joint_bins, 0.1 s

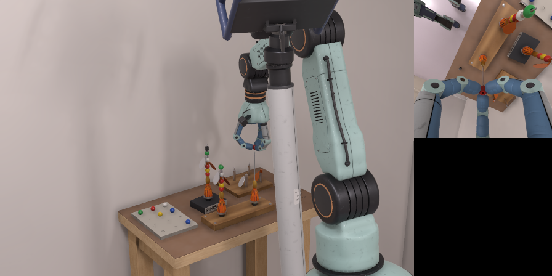R joints 12 8 107 2 58 -12, 415 -86 200, 0 0 -100, 100 -1 0, 9, tips 0 -13 132, 11 6 132, -11 6 132. Torso joints 283. Base. Camera -991 1041 937, 77 -53 -36, -57 -82 -2

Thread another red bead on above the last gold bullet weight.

128 129 129 128 127 128 0 128 128 128 128 128 128 128 128 128 128 128 128 128
